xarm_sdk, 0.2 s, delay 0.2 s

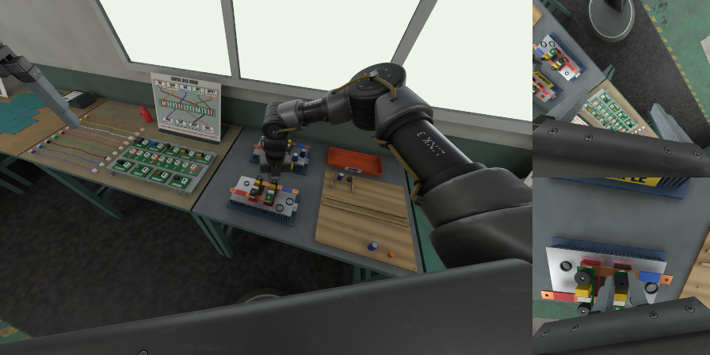R 560 -103 944, 0 0 -100, -9 -100 0, 24. L 400 321 1362, 0 0 -100, -22 98 0, 110. Base. Camera 125 -10 1532, 61 -8 -79, -14 -99 0
right.set_servo_cartesian([559.7, -103.5, 943.8, 179.7, 0.0, -5.0])
right.set_gripper_position(187)
left.set_servo_cartesian([400.0, 320.7, 1361.6, 179.8, 0.0, -167.3])
left.set_gripper_position(850)
base.move(0.0, 0.0, 0.0)

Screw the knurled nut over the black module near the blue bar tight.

right.set_servo_cartesian([558.0, -107.0, 943.5, 180.0, 0.0, -61.3])
right.set_gripper_position(139)
left.set_servo_cartesian([399.9, 320.5, 1361.6, 179.8, 0.0, -167.3])
